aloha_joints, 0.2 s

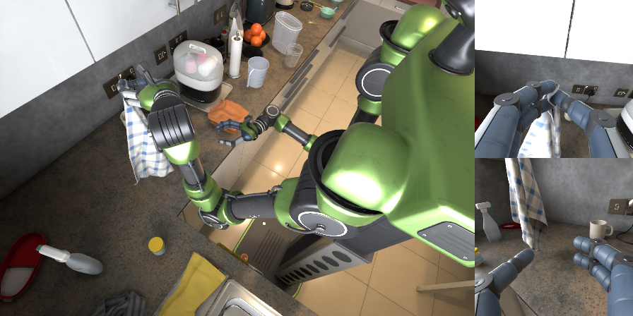R joints 3 -16 112 85 -84 10, 487 -40 1121, 76 64 -10, 64 -77 0, 49, tips 0 -33 145, 12 33 147, -12 32 147. L joints 9 29 139 49 -94 91, 616 202 1471, 96 0 -27, 0 -100 0, 0, tips 0 4 145, 12 -6 147, -12 -4 146. Torso joints 774. Base. Camera 157 476 1903, 23 -49 -84, -84 -54 9
[0.157, 0.504, 2.428, 0.847, -1.646, 1.588, 0.00, 0.000, 0.004, 0.145, 0.012, -0.006, 0.147, -0.012, -0.004, 0.146, 0.059, -0.271, 1.949, 1.484, -1.466, 0.180, 0.39, 0.000, -0.033, 0.145, 0.012, 0.033, 0.147, -0.012, 0.032, 0.147, 0.774, 0.000, 0.000, 0.000]

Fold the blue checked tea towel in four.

[0.157, 0.504, 2.428, 0.847, -1.646, 1.587, 0.00, 0.000, -0.024, 0.126, 0.012, 0.018, 0.134, -0.012, 0.017, 0.134, 0.059, -0.271, 1.949, 1.484, -1.466, 0.180, 0.39, 0.000, -0.034, 0.145, 0.012, 0.033, 0.147, -0.012, 0.033, 0.147, 0.774, 0.000, 0.000, 0.000]
